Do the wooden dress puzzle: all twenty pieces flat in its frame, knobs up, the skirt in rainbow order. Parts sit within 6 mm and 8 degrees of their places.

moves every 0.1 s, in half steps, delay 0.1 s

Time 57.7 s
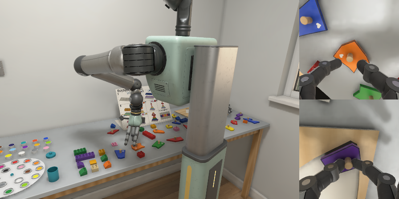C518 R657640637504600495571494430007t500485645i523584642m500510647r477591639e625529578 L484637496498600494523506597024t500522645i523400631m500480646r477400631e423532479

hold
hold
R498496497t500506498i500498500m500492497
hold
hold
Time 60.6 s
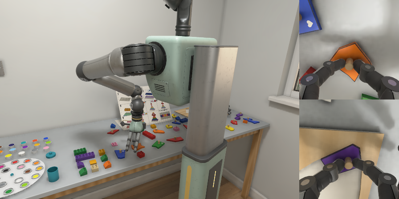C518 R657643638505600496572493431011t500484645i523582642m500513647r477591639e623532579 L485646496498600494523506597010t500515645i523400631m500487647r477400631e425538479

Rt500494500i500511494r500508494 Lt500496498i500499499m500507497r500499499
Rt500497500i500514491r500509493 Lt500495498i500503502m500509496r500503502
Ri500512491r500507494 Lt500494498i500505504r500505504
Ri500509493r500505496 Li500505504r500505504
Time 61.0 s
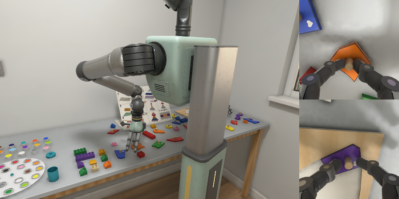C518 R657643638505600496572493431024t500478645i523592637m500520647r477597634e623532579 L485646496498600494523506597008t500514645i523402633m500488646r477402633e425538479

R501494497i500506496m500500499r500503497 L501496497i500503502r500503502
R501478497i500502499 L501484497
R500460496i500501499 L499468498
R496442493 L499448498
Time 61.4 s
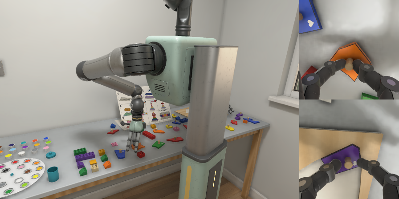C518 R657642638505600496572493431024t500478645i523602630m500520646r477601630e624531579 L485644496498600494523506597008t500514645i523410640m500488646r477410640e425538479

R490436485i500501499 L501434497
R471454459 L501442497e498454508
R451478431 L501460497e502458511
R437490412 L501476497e506462513
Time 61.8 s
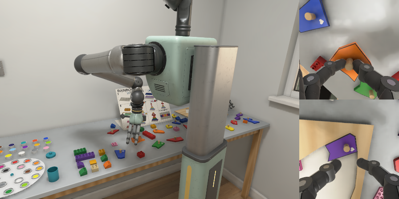C518 R654631634505600496572493431024t500478645i523602629m500520646r477602629e633523572 L485633496498600494523506597008t500514645i523412641m500488646r477412641e423529480

R428492406e561488425 L501488497e508474512
R423494402e550494430 Le505484508
R425498401499498503500e541496438
R424498399e532492446 L499498498
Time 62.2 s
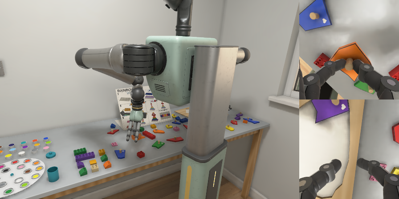C518 R640629615506600496572493431024t500478645i523602629m500520646r477602629e648519555 L485629496498600494523506597008t500514645i523412641m500488646r477412641e424523482

R426498400e526496455
R426498400e520496461
R427498402e516500469
R426496400e509500477
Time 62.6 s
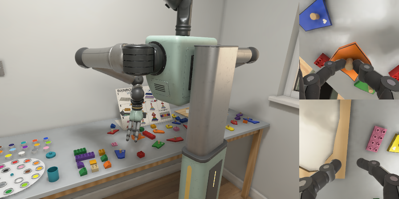C518 R624629594505600496572494431024t500478645i523602629m500520646r477602629e654518544 L485629496498600494523507597008t500514645i523412641m500488646r477412641e424523482

R427496402e506498487
R430496405e501500494
R436496411e498500504
R451498431e495504508
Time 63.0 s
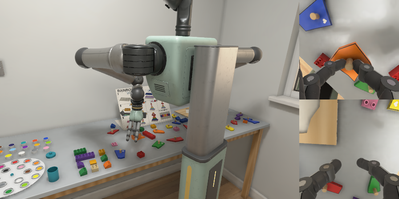C518 R609629574505600496572494431024t500478645i523602629m500520646r477602629e655518540 L485629496498600494523507597008t500514645i523412641m500488646r477412641e424523482

R468498454e498504511
R481498474
R491498487
R497498492
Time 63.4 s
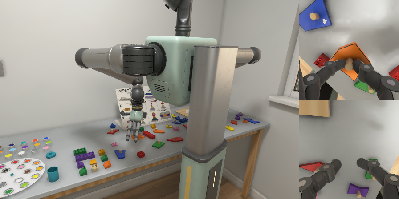C518 R601629563505600496572493431024t500478645i523602629m500520646r477602629e655518542 L485629496498600494523507597008t500514645i523412641m500488646r477412641e424523482

hold
hold
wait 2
R500500500
hold
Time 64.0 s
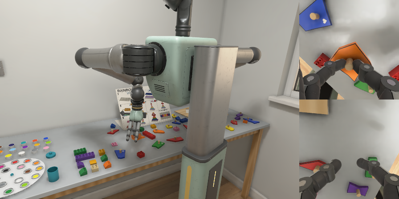C518 R600629562505600496572493431024t500478645i523602629m500520646r477602629e655518542 L485629496498600494523507597008t500514645i523412641m500488646r477412641e424523482

hold
hold
B500498498
B499493490
R502500499 B498485478
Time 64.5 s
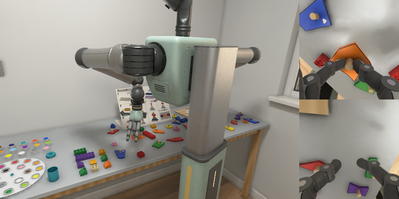C518 R601629563505600496572493431024t500478645i523602629m500520646r477602629e655518542 L485629496498600494523506597008t500514645i523412641m500488646r477412641e424523483

B496477467
B495469457
B494462447
B493457439
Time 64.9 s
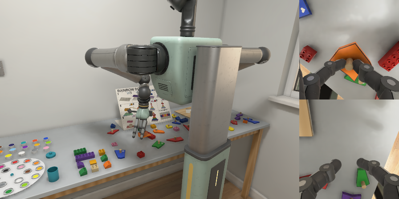C518 R618629562505600495565493425024t500478645i523602629m500520646r477602629e670518536 L497629506498600494532506595008t500514645i523412641m500488646r477412641e435523499

B491453432
B490449427
B490446423
B490445422
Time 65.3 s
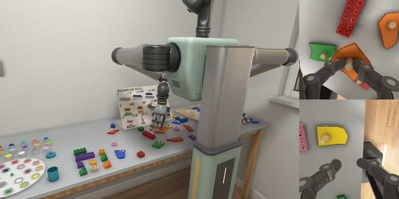C518 R655629557504600494549493413024t500478645i523602629m500520646r477602629e701518521 L526629526497600494550507586008t500514645i523412641m500488646r477412641e464523531

B489446422
B489447423
B490449427
B492453432
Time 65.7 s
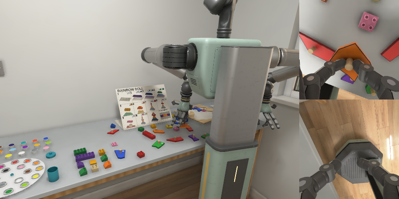C518 R697630540502600494528493404024t500478645i523602629m500520646r477602629e733518494 L564629541495600495569507572008t500514645i523412641m500488646r477412641e504523560

B493457438
B494463446
B495469455
B496476466
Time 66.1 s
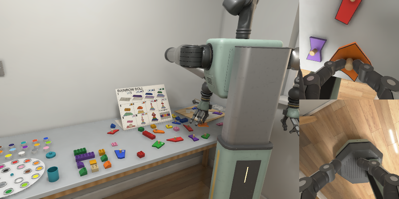C518 R727630520501600494509494401024t500478645i523602629m500520646r477602629e754518469 L596629546494600496581507558008t500514645i523412641m500488646r477412641e541523576

B497484477
B499492488
R496496500500500500500
hold
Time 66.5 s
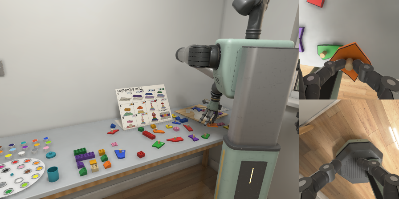C518 R738629510500600494501494400024t500478645i523602629m500520646r477602629e760518457 L609629546494600497585507552008t500514645i523412641m500488646r477412641e556523580

hold
hold
hold
R500500496
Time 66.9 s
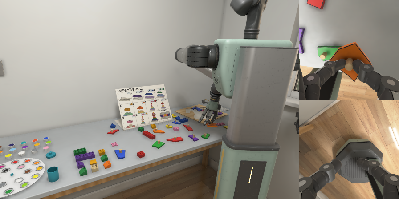C518 R737629511500600494502494400024t500478645i523602629m500520646r477602629e760518457 L608629546494600497585506552008t500514645i523412641m500488646r477412641e556523580

hold
hold
hold
L498498501500498500500
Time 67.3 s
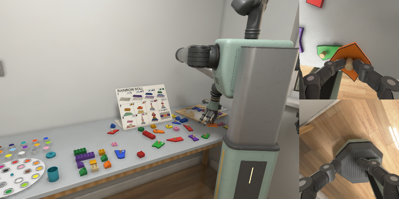C518 R737629511500600494501494400024t500478645i523602629m500520646r477602629e760518457 L609629546494600497585507552008t500514645i523412641m500488646r477412641e556523580

L502498518500488500500
L503500538500474500500
L504500562500454500500
L504500573500438500500
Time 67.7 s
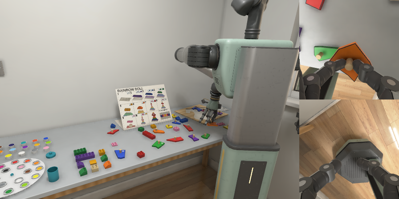C518 R737629511500600494501494400024t500478645i523602629m500520646r477602629e760518457 L609629550494600496580507560008t500514645i523412641m500488646r477412641e554523580

L505500575502430499500
L504500566502430499500
L504500562501430497500
L505500559499430498500
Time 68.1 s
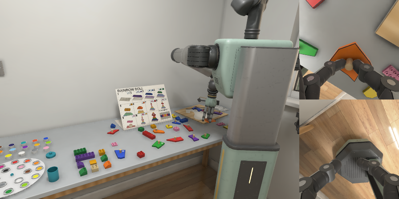C518 R737629511500600494502494400024t500478645i523602629m500520646r477602629e760518457 L611630566497600494542507591008t500514645i523412641m500488646r477412641e548524579

L503498557500428500500e492506498
L503498557502428499500
L503500557502430499500
L503500560500428500500
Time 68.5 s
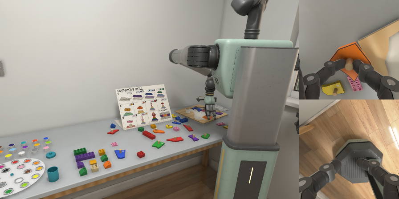C518 R737629511500600494501494400024t500478645i523602629m500520646r477602629e760518457 L612630579501600493490507599008t500514645i523412641m500488646r477412641e545526579

L504500562500428500500
L504502562502428499500
L505506568502428499500
L506508572502432499500
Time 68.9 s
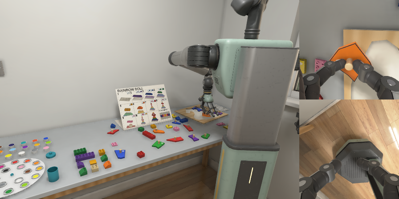C518 R737629511500600494501494400024t500478645i523602629m500520646r477602629e760518457 L614630593505600495439507579008t500514645i523412641m500488646r477412641e545530578

L504514562502446499500
L502516544502464499500e524508504
L501514523502480499500e516506502
L498510508
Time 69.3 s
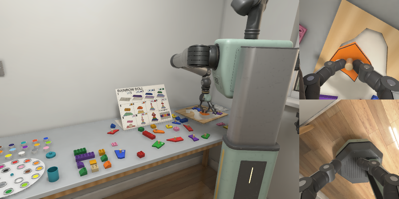C518 R737629511500600494501494400024t500478645i523602629m500520646r477602629e760518457 L615634606507600497413507549008t500514645i523412641m500488646r477412641e549533578

hold
L499500498500500500500
hold
hold
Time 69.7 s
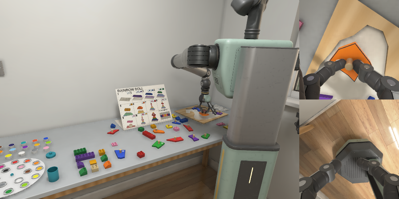C518 R737629511500600494501494400024t500478645i523602629m500520646r477602629e760518457 L615635607507600498411507546008t500514645i523412641m500488646r477412641e550534578

L500504496
L500510493500502500500
L500516493
L498518497
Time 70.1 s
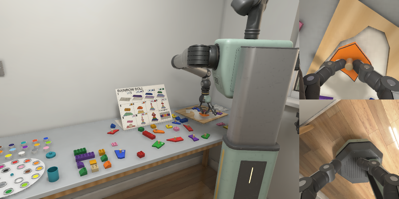C518 R737629511500600494501494400024t500478645i523602629m500520646r477602629e760518457 L616636607507600498412507546008t500514645i523412641m500488646r477412641e550535578

L497518499
L499516498
L499512498
L499506498
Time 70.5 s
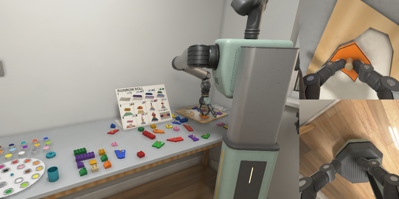C518 R737629511500600494501494400024t500478645i523602629m500520646r477602629e760518457 L616640607507600497412507546008t500514645i523412641m500488646r477412641e551537578

L499504498
L498504497
L496504498
L496506498
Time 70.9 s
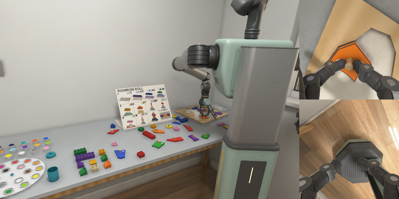C518 R737629511500600494501494400024t500478645i523602629m500520646r477602629e760518457 L616642607507600498412507546008t500514645i523412641m500488646r477412641e552538578

L498506497
L500504496
L500502496
L500502496
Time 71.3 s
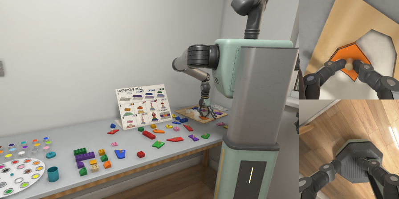C518 R737629511500600494501494400024t500478645i523602629m500520646r477602629e760518457 L616643607507600498412507546008t500514645i523412641m500488646r477412641e552539578

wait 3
Lt500497499i500498499m500504499r500498499
Lt500499500i500499500m500501500r500499500
Lt500501500m500499500
hold
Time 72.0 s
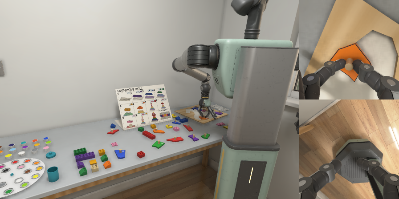C518 R737629511500600494501494400024t500478645i523602629m500520646r477602629e760518457 L616644606507600498412507546010t500515645i523412641m500487647r477412641e552539577

Lt500501500m500499500
Lt500502500m500499500
Lt500505500m500495500
Lt500508500i500493495m500494500r500493495
Lt500508500i500492494r500492494
Lt500507500i500487490m500497500r500487490
hold
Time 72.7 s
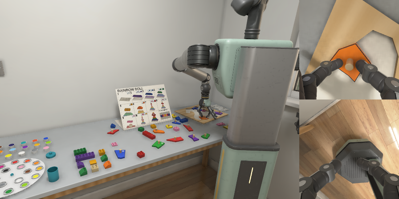C518 R737629511500600494501494400024t500478645i523602629m500520646r477602629e760518457 L616644606507600498412507546022t500521645i523410639m500482647r477410639e552539577

Lt500504500
R491498504500496500500 L497490499i500496497r500496497
R474500512500488500500 L499474498t500501500i500496496r500496496
R449504528498480501500 L499452498t500498500i500496496r500496496
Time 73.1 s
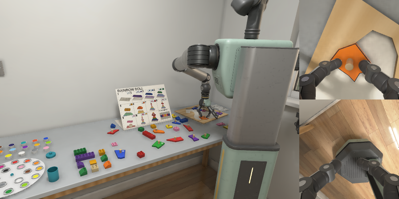C518 R737629511500600494503494400024t500478645i523602629m500520646r477602629e760518458 L616643606507600498412507546027t500525645i523401633m500480647r477401633e552539578

R425506546497470502500 L496434500t500496500i500497497
R407506559496464505500 L478438510
R398508563494464506500 L449460521
R394508561497464507500 L420478530
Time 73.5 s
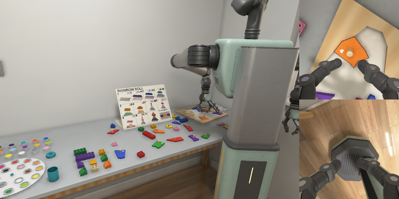C518 R722631521500600492523492403024t500478645i523602629m500520646r477602629e766521482 L614632607507600498412507546025t500523645i523398629m500480647r477398629e548533578

R395506558503462508500e476520663 L403484538e447476491
R400502552504462502500e461524658 L401486538
R409496544505466492500e434526671 L410486534
R413496539503466486500e407532674 L418490531
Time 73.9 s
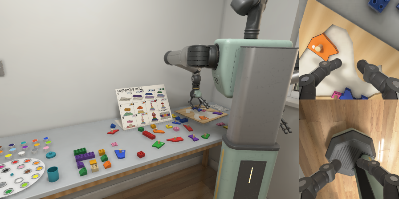C518 R700632534499600491549493413024t500478645i523602629m500520646r477602629e762527519 L595628615507600498412507546024t500522645i523398629m500480647r477397629e536528576

R409492547503462491500e400518655 L413490535
R399490553504460502500e403502619 L408490538499500503500
R394490556503458508500e400488600 L424490530
R394492556502456506500e400488588 L450492518
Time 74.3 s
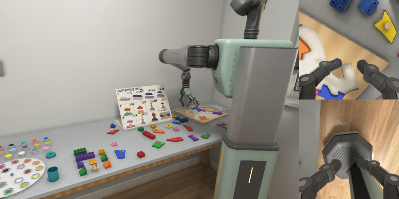C518 R679631545506600495571492430024t500478645i523602629m500520646r477602629e742530551 L577626623506600497412507546024t500522645i523398629m500480647r477397629e528525573

R394496556500454504500e388478581 L470496509
R393498559500454504500e390476569 L486498504
R394498561502454503500e391484553 L496498500
R393498559501454502500e394496542
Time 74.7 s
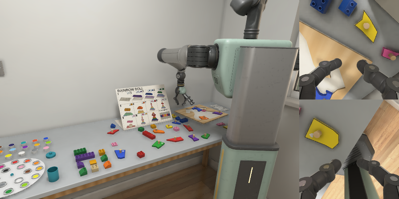C518 R656630558504600496590495457024t500478645i523602629m500520646r477602629e718526569 L569625627506600497412506546024t500522645i523398629m500480647r477397629e526524572

R395498558501456502500e395498532 L501496497
R395498558503456501500e390492525
R392498557504454500500
R391498553502452499500
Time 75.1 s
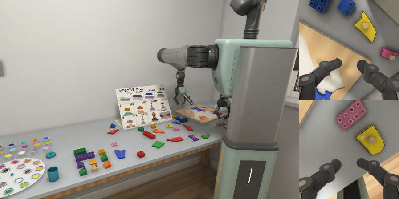C518 R632630571504600498599496490024t500478645i523602629m500520646r477602629e694525577 L569625627505600497412506546024t500522645i523398629m500480647r477397629e526524572

R389498545502446499500
R390498532502442499500
R399498498502436499500
R417500460503432501500e418500484
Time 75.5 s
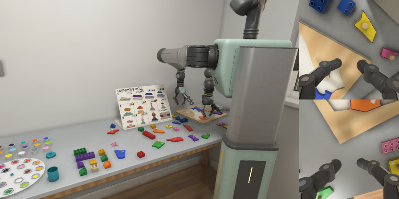C518 R608630581506600501595494530024t500478645i523602629m500520646r477602629e668523577 L569625627506600497412506546024t500522645i523398629m500480647r477397629e526524572

R445500421501434502500e444504486
R471500392501440502500
R492502379499448503500
R502506377498454504500
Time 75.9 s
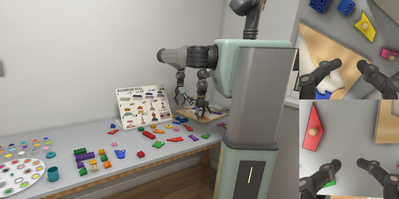C518 R594630566505600504570494571024t500478645i523602629m500520646r477602629e654523574 L568625627506600497412506546024t500522645i523398629m500480647r477397629e526524572

R507514381497458502500
R509522388497462502500
R507526410498468501500e470538483
R507526444502476499500e476536485
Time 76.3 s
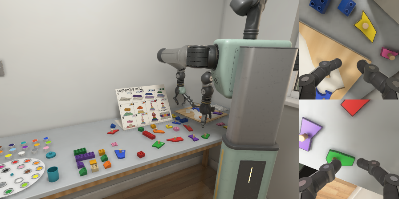C518 R594634541502600504544496590024t500478645i523602629m500520646r477602629e647526572 L569625627506600497412506546024t500522645i523398629m500480647r477397629e526524573

R505522471503484498500e481520489
R502512484502492499500e488510493
R501504494
hold
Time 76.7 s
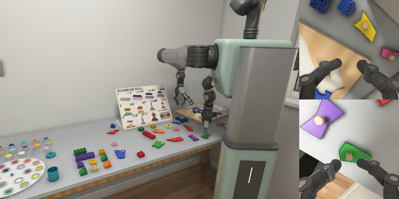C518 R595638532502600506532494595024t500478645i523602629m500520646r477602629e642531569 L569625627506600497412506546024t500522645i523398629m500480647r477397629e526524573

hold
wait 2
R503500498
L505496497
hold
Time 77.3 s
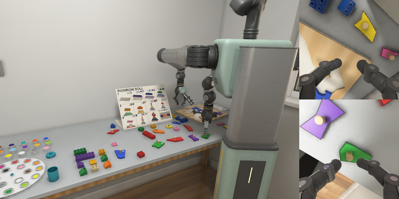C518 R595639532502600505532494595024t500478645i523602629m500520646r477602629e643531569 L569625627506600497412506546024t500522645i523398629m500480647r477397629e526524573

R503498498
hold
hold
R502504499e506508501
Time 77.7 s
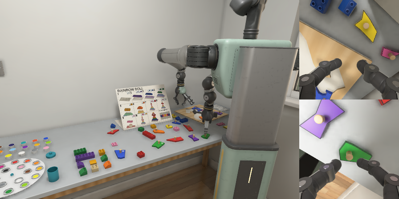C518 R595638532502600505532494595024t500478645i523602629m500520646r477602629e643531569 L569625627506600497412506546024t500522645i523398629m500480647r477397629e526524573

R503508501503498501500e510522501
R504514502e512528500
R504518502e512526500
R503520501e509522499
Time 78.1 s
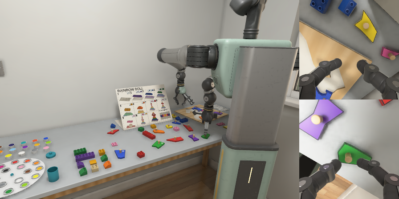C518 R596641533502600507531493595024t500478645i523602629m500520646r477602629e644535569 L569625627506600497412506546024t500522645i523398629m500480647r477397629e526524573

R502518499
R501514497
R501510497
hold
